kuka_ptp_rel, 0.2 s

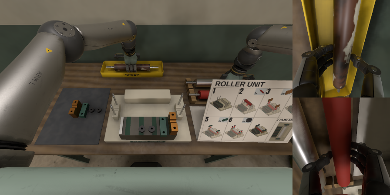R joints 114 52 -133 88 -71 18 -57, 528 -419 22, -9 1 -100, -100 0 9, 43, tips 0 -30 144, 23 30 146, 0 30 147, -23 30 147. L joints 98 1 -127 47 -56 16 -37, 762 92 12, 30 2 -95, 95 -1 30, 42, tips 0 32 144, 23 -28 147, 0 -28 147, -23 -28 146. Torso joints 712. Base. Head 0 55. Camera 130 -2 557, 57 0 -82, 0 -100 0

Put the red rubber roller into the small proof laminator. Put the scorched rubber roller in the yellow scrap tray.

R: PTP_REL {A1 0.83, A2 0.06, A3 0.19, A4 0.23, A5 -0.90, A6 0.33, A7 -0.07}
R: GRIP(28.1)
L: PTP_REL {A1 -0.22, A2 -0.06, A3 -0.09, A4 -0.27, A5 0.15, A6 0.05, A7 -0.09}
L: GRIP(28.2)
L: SET_thumb({thumb_x 0.0, thumb_y 29.5, thumb_z 12.5})
L: SET_index({index_x 0.0, index_y -17.1, index_z 5.6})
L: SET_middle({middle_x 0.0, middle_y -17.7, middle_z 5.6})
L: SET_ring({ring_x 0.0, ring_y -17.1, ring_z 5.5})
